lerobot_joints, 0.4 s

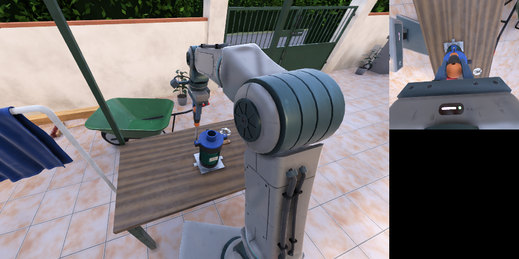R joints -35 14 -13 86 5 78 87, 500 210 393, 2 4 -100, 91 42 3, 31. Torso joints 473. Base. Head 7 42. Camera 7 160 751, 73 9 -67, 12 -99 0
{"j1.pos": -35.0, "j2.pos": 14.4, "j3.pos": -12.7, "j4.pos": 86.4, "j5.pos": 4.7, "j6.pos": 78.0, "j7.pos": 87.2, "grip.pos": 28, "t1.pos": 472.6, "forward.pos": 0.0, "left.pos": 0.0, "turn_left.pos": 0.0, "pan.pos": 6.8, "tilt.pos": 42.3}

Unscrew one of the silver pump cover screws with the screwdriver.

{"j1.pos": -40.2, "j2.pos": 14.7, "j3.pos": -18.9, "j4.pos": 86.4, "j5.pos": 5.5, "j6.pos": 77.1, "j7.pos": 135.1, "grip.pos": 20, "t1.pos": 472.6, "forward.pos": 0.0, "left.pos": 0.0, "turn_left.pos": 0.0, "pan.pos": 6.7, "tilt.pos": 42.3}
